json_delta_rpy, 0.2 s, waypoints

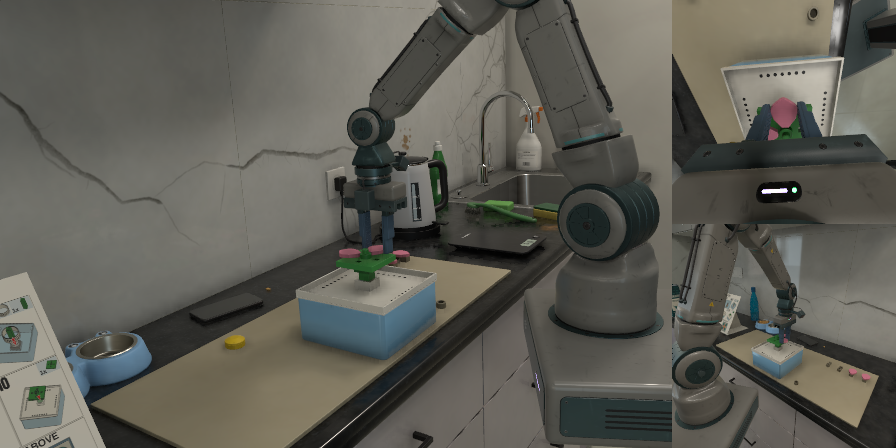R 434 -156 167, 0 1 -100, -91 41 0, 36. Base. Camera 260 975 506, 21 -95 -25, -98 -20 -7

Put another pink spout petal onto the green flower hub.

{"arm": {"grip": 0.42}, "base": {"forward": 0.0, "left": -0.1, "turn_left": 0.0}}
